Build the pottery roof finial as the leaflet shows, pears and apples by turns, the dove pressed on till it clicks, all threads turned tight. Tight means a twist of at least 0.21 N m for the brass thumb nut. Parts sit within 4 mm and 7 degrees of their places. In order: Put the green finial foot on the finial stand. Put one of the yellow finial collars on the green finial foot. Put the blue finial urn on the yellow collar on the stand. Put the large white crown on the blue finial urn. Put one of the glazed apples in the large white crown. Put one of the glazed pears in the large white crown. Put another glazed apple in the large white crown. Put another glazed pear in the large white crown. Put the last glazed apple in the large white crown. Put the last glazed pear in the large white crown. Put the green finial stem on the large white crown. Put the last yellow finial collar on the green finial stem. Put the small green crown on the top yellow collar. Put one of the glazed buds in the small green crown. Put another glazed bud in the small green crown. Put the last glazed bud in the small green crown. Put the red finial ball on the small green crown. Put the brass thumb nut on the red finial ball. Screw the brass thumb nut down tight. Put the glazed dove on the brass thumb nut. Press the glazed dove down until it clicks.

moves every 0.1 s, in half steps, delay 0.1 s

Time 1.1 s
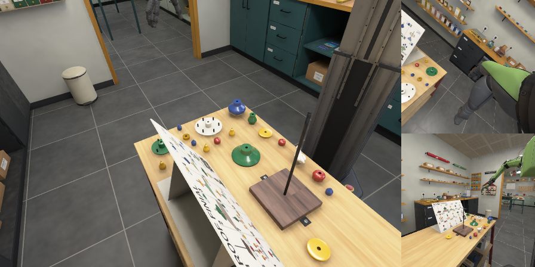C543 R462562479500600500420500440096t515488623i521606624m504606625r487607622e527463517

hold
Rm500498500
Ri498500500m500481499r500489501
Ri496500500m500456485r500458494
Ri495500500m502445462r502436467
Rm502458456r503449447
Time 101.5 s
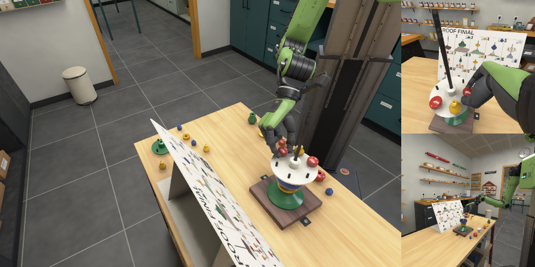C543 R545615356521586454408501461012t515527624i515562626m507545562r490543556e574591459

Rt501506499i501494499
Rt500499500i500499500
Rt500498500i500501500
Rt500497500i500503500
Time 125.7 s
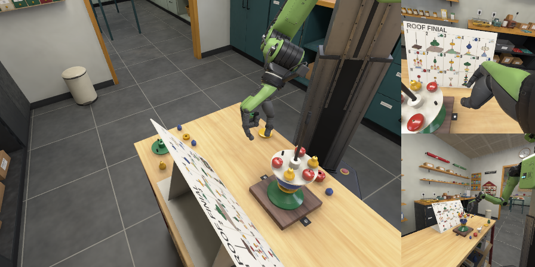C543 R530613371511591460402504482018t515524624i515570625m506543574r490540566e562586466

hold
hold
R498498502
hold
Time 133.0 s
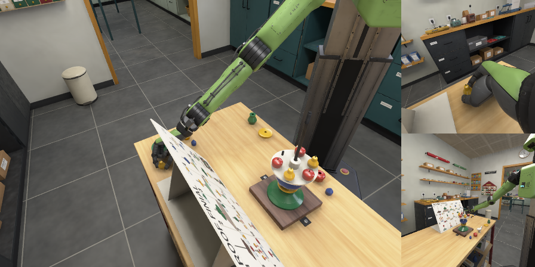C543 R452655381482572433403500525009t515531624i515566625m506543571r490540563e538586443

R502460500500502502500t500508498i501491498m500500497r500501497
R509450507
R520438515499500504500t500509498m500500497r500501497
R538434523i501490498m500500497
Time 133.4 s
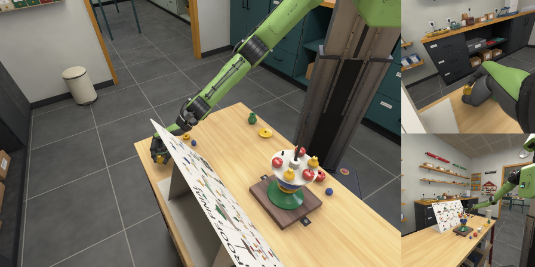C543 R452646382480572433404499527009t515531624i515565625m506543567r490541559e538587453

R555434529498496502500r500501498
R571438528500494502500t501510497m500501498
R583440527500492500500r500501499
R590446520500490498500
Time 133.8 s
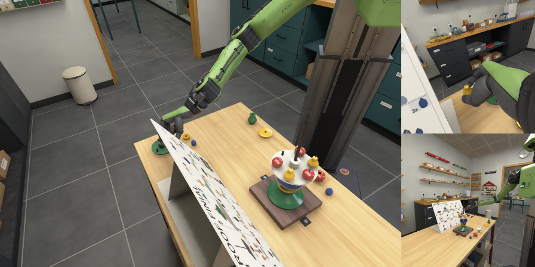C543 R463632388480571433403497525009t515531624i515565625m506543564r490542557e535581475

R596450508500488498500
R599456498501488496500
R599464486501486496500
R600470476500484498500
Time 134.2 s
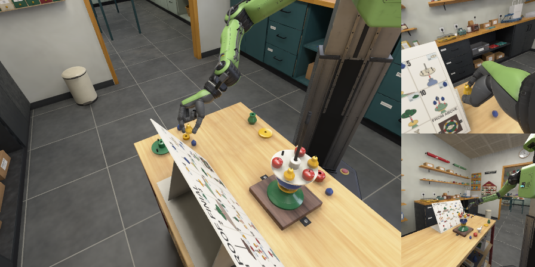C543 R482621390486572432402498518009t515531624i515565625m506544563r490542556e529568488

R596472468500484498500
R596474462500484498500
R595476456500484500500
R594480452500482500500
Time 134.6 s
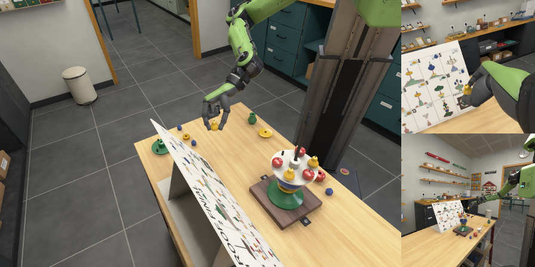C543 R503614384495572431400500507009t515531624i515565625m506544563r490542556e532572488

R592482449498480498500
R589484445498480498500
R589488443500478498500
R590490439500478498500
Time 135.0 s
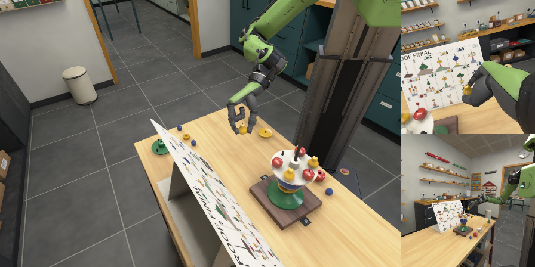C543 R523610373505572431400500494009t515531624i515565625m506544563r490542556e546589481

R588494435500476498500
R575500443498478500500
R557508458498480502500
R533510477500486502500
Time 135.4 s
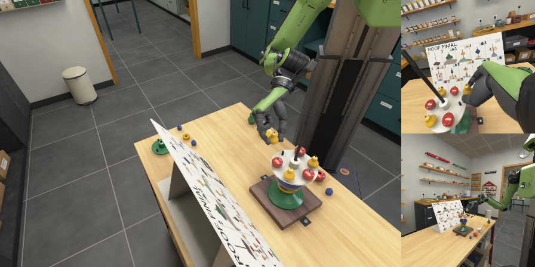C543 R541608360516572432403501478009t515531624i515565625m506544563r490542556e564604467

R515506490
hold
hold
Ri502489497m500501499r500501500
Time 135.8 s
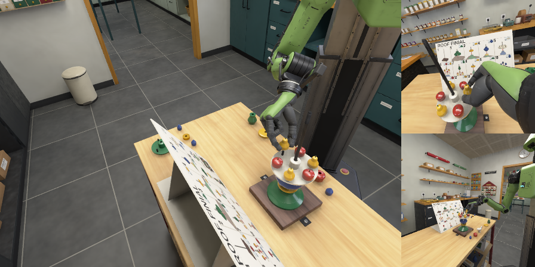C543 R546610357520572433404500472009t515531624i515565625m506544563r490542556e569606464

R500502500500498502500
R502506500502496502500
R502510500505496503500
R500512498
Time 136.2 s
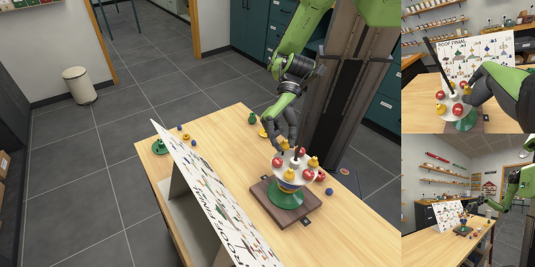C543 R546611357520573434405499470009t515531624i516565625m506545562r490543556e570606464

R500514498
R500518500500498500500
R500518500
R500516500500498500500
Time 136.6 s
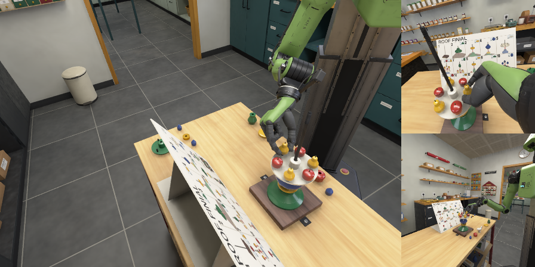C543 R546614356520574435405498469009t515531624i516565625m506545562r490543556e571606464

R500512500
hold
hold
R502502500
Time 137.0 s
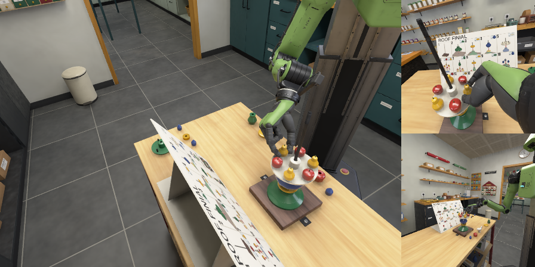C543 R546616357520574435405498468009t515531624i516565625m506545562r490543556e571606465

hold
Rt500504499i500494499
Rt500499500i500499500
Rt500498500i500501500
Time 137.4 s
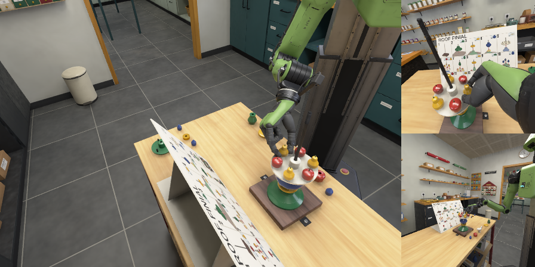C543 R546616357521574436405499468009t516531624i515566626m506545562r490543556e572607465

Rt500497500i501503500
hold
Ri500502500
Rt499498500
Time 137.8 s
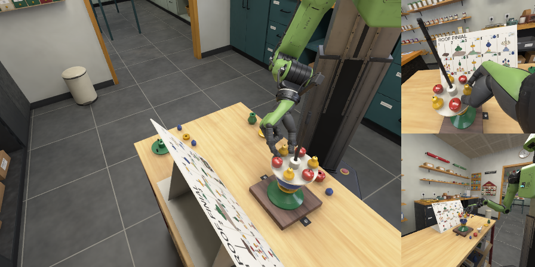C543 R546616357521574436405499468013t516530623i516569626m506545562r490543556e572607465

Rt499497501
R496500499
R490500501500502500500
R486500504500504500500t498498500
R486500504i500499500
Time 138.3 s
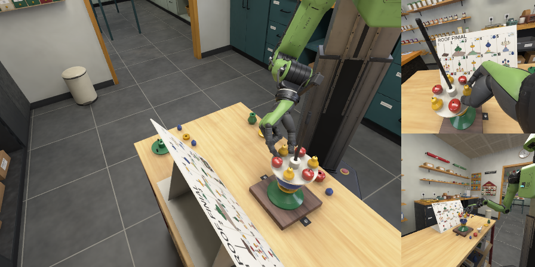C543 R545616357520574435405498469015t517527624i516569626m506545562r490543556e571606465

R490500501
hold
hold
Rt497501500
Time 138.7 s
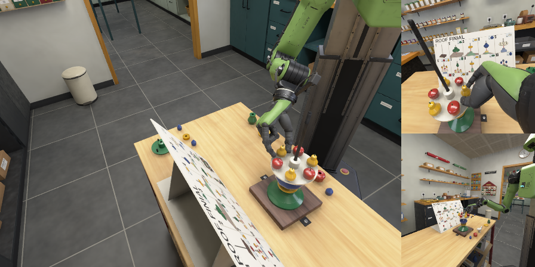C543 R543616357519574435405498470016t516526624i516568625m506545562r490543556e569606466

Rt497501499
R498500500t497502499
hold
hold
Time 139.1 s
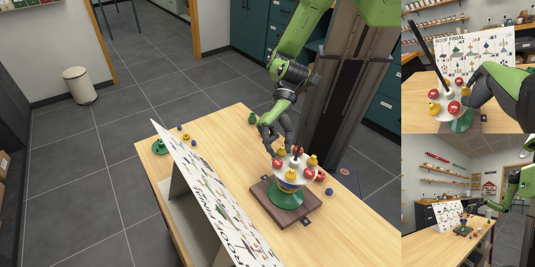C543 R543616357519574435405498470015t515527623i516568625m506545562r490543556e569606466

hold
Rt498501500
R498498500500500500500t498497500i500503500m500500501r500499501
R502480502500502500500t498492501i500506500m500499505r500498505
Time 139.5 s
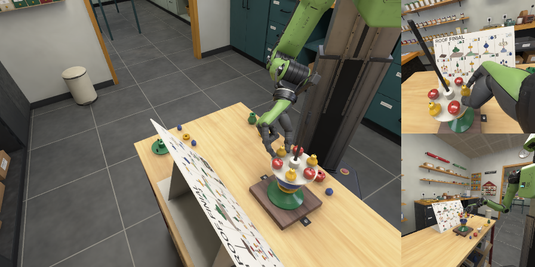C543 R543616357519574435405498470015t515527623i516568625m506545562r490543556e569606466

R505460503t498491501m500498507r500499505
R505454503494500503500t500494501i499503500m500498507r500499505
R503462506488498504500t501498500i499501500m500500506r500499505
R495484525481492507500t502500500m500500505
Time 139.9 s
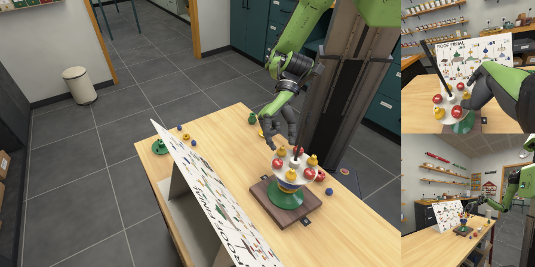C543 R544608358518572433404496471025t513519624i515574625m506543570r490542562e567605465

R486506546475486508500m500500502r500499503
R480524561479478505500m500500502
R479534564484472502500
R476542560492468497500
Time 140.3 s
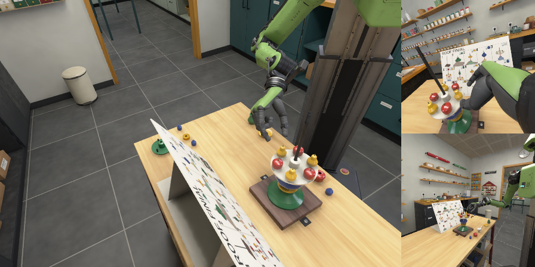C543 R541610368523562425409487461025t515519624i515574626m506543573r490540565e556596484

R474548558497466494500
R473552563501464492500
R471554569503464492500
R473554577503466493500
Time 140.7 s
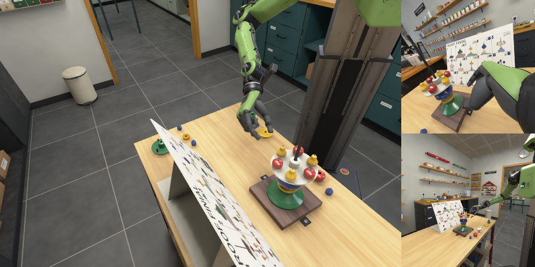C543 R536621381544560433421490439025t515519624i515574626m506543574r490540566e539574497

R474552587503468495500
R475546594503472495500
R478542598506474497500
R482536600506478499500
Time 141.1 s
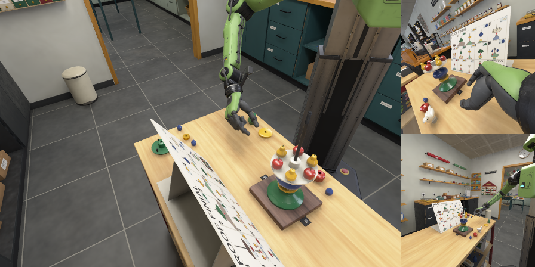C543 R531631401560559447436495423025t515519624i515574626m506543574r490540566e532562500

R484532601504478499500
R484528601504480499500
R486524603504482501500
R489518605505484503500
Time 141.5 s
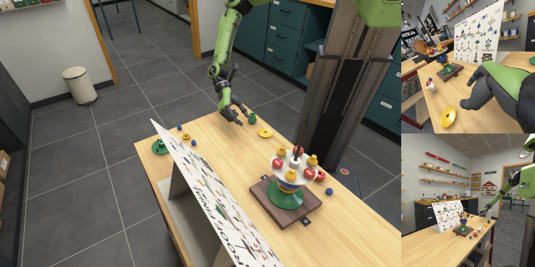C543 R527638423567561458449498414025t515519624i515574626m506543574r490540566e531557502

R488514603507486503500
R492508586507488503500
R495504565505490503500
R499500536
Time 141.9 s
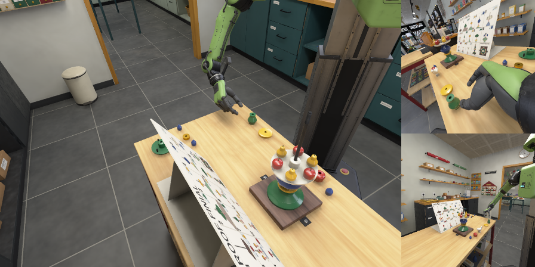C543 R525641443570564467458500409025t515519624i515574626m506543574r490540566e532553505

hold
hold
hold
hold
R500500500
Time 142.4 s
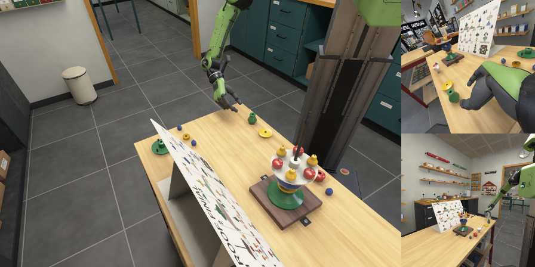C543 R525641446570565469459500409025t515519624i515574626m506543574r490540566e532552506

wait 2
R500500500
R502500498
R517502490500498500500
R533502479
R547510473500502500500
R551516473500508500500
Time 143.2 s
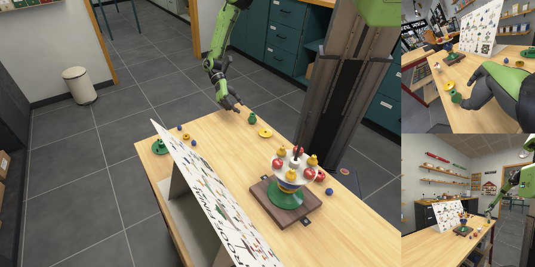C543 R529642444570564469460500409025t515519624i515574626m506543574r490540566e532552506

R542518480500510500500
R528516486500512500500
R521514489500510500500
R515512492500508500500
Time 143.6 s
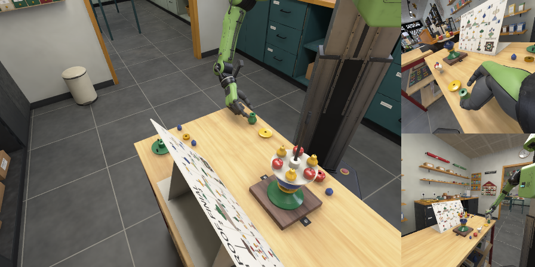C543 R537645440568564464453500412025t515519624i515574626m506543574r490540566e536555509

R507508495
R504504497500502500500
hold
R500498500
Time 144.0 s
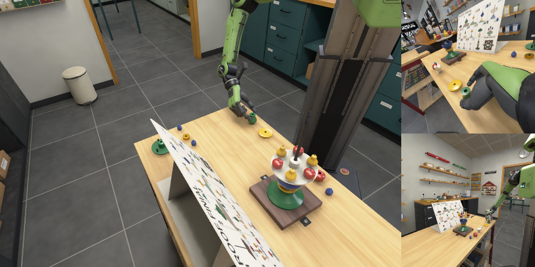C543 R539647438566564462450500413025t515519624i515574626m506543574r490540566e538557511

hold
R496490501500494500500
R494482503500488500500
R492478503500484500500
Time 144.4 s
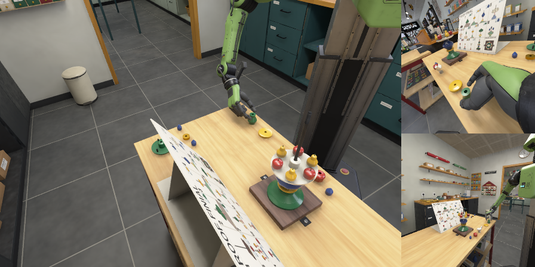C543 R539646438568564464453500412025t515519624i515574626m506543574r490540566e537557510

R490478503500484500500
R490476503500484500500
R490476503500482500500
R492476503500482500500
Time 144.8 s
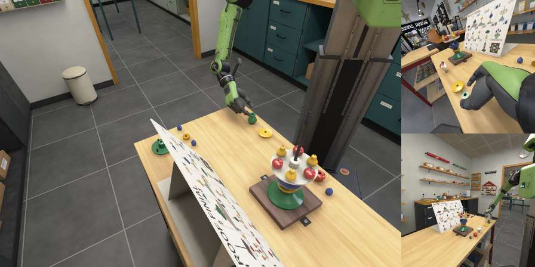C543 R537641439572564472464500407025t515519624i515574626m506543574r490540566e532551506

R492476503500484500500
R492476501500484500500
R492478501500482500500
R494480503500482500500
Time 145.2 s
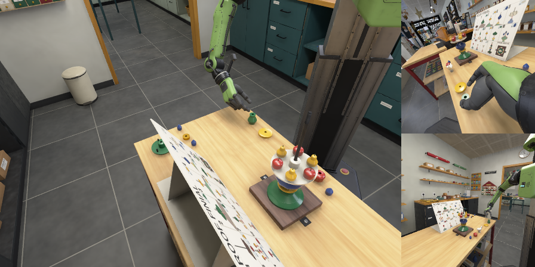C543 R535636440574564481476500403025t515519624i515574626m506543574r490540566e527546501

R494484503500486500500
R496488501500492500500
hold
hold
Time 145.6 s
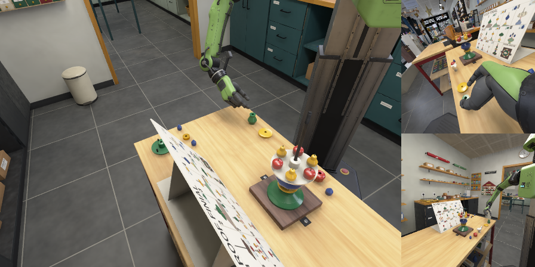C543 R534633441576564488484500401025t515519624i515574626m506543574r490540566e523543497

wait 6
R502500500
hold
hold
hold
R502510500500508500500
R502520502500518500500
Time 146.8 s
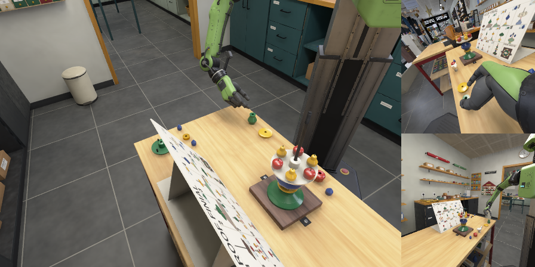C543 R534634441576564488484500401025t515519624i515574626m506543574r490540566e523543497

R502528502500524500500
R504530501500526500500
R510534499500526500500
R515534494500526502500
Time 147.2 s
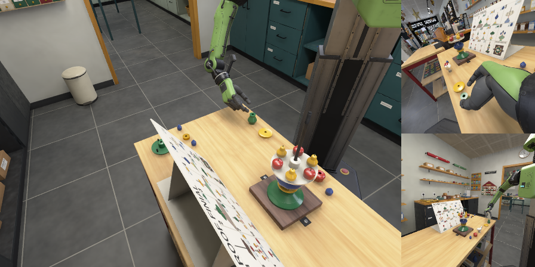C543 R535639441573564476469500405025t515519624i515574626m506543574r490540566e529548503

R517528492500522502500
R515522494500516500500
R513518494500512500500
R511516494500510500500
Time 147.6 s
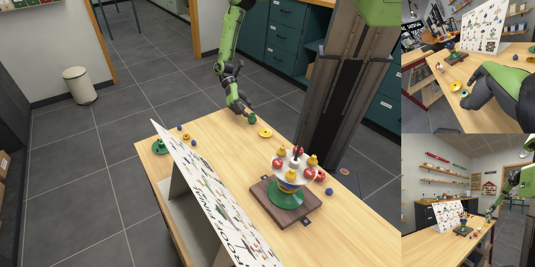C543 R538645439568564465454500411025t515519624i515574626m506543574r490540566e536555509

R507508495
R504502497500502502500
hold
hold
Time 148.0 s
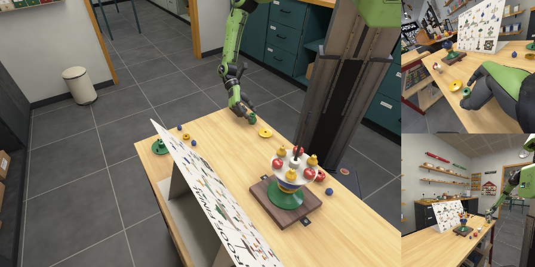C543 R539647438566564462450500413025t515519624i515574626m506543574r490540566e538557511

R500500502t500504500i500495500
Rt500505500i500494500
Rt500505500
Rt500504500i500494500
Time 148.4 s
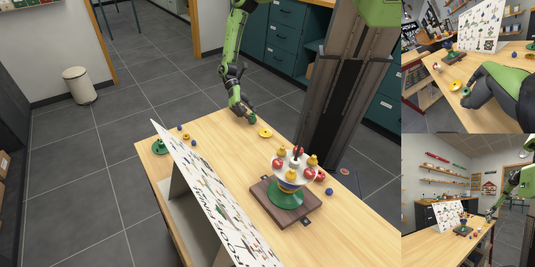C543 R539647438566564462450500413019t515523624i515570626m506543574r490540566e538557511

Rt500504500i500494500
Rt500504500i500494500
Rt500504500i501494500
Rt500504500i500498500
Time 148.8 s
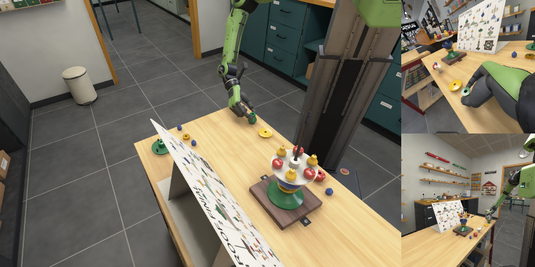C543 R539647438566564462450500413012t515527624i515564626m506543574r490540566e538557511

Rt500504499i501494498
Rt501510497i502488496m500500498r500500498
Rt501516495i502482494m500500497r500500497
Rt501517494i502484494m500500497
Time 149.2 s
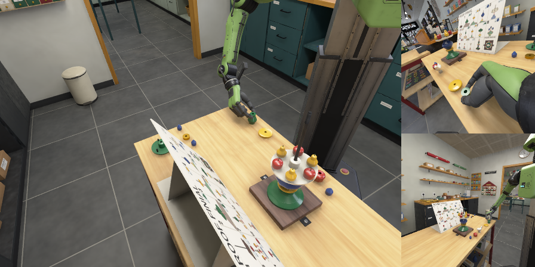C543 R539647438566564462450500413010t515528624i516562625m506543573r490540565e538557511

R500496498t501518495i502484495m500500497r500500497
R500488498500494500500m500500497r500500497
R500480498500486500500m500500497
R500476498500482500500i503483494m500500497r500501497
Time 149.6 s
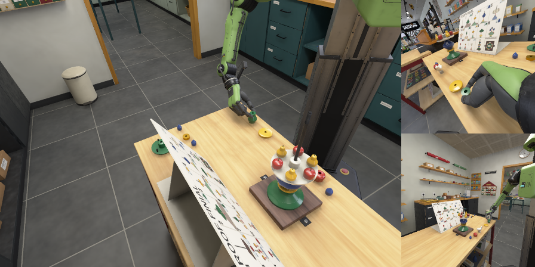C543 R539645438567565464453500412009t515529624i515562625m506544569r490540561e538556510

R499476494500482498500
R502478471501494494500m500500497r500501497
R502482445505508491500
R507482420505516493500m500500497r500501498
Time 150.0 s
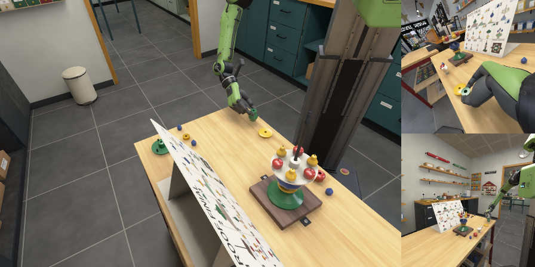C543 R540641434572563470460502408009t515529624i516562625m506544566r490541558e532552506

R511480406504522497500
R514476397502524502500
R514472399501528504500m500501498r500501499
R514466401501532504500
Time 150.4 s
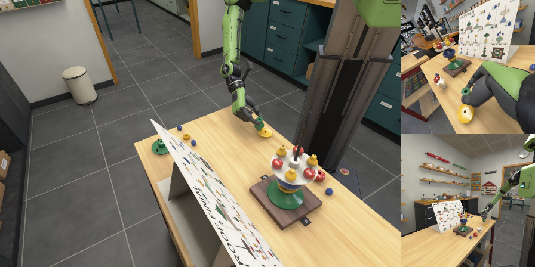C543 R542636414567563461446505416009t515529624i516562625m506544564r490542556e531554503

R515460407499534504500
R516452413497536507500
R517446419497536507500
R514440427497536507500
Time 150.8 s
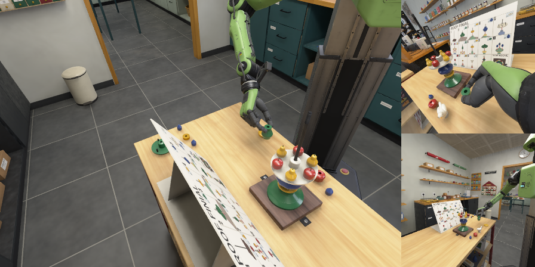C543 R544627394553564445427502432009t515529624i516561625m506545562r490543555e534561502

R511436434495536507500
R505428439495538505500
R500422441495536505500
R496416444495534505500
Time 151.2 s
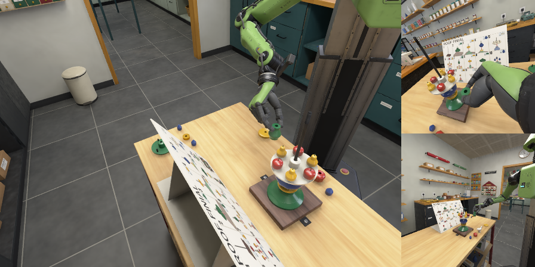C543 R545612379534564431411497454009t515529624i516561625m506545562r490543555e541576498

R494412444497532505500
R494410444499528504500
R492408447498522502500
R491406449498518500500
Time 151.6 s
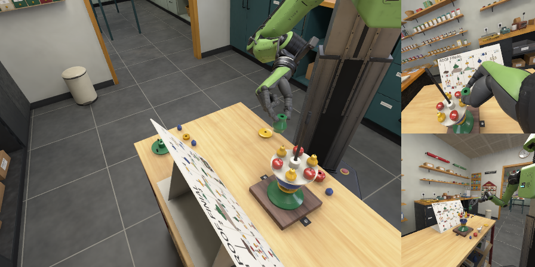C543 R543593367516563424404493475009t515529624i516561625m506545562r490543555e552594482

R487406449500514500500
R489404451500510500500
R495404454500506500500
R512410456501500496500
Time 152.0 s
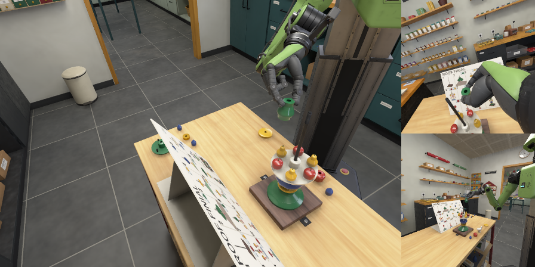C543 R541573357508562422402493484009t515529624i516561625m506545562r490543555e556601452

R528422456503494492500
R537456464505490491500
R537490477505490493500
R523504491503494495500
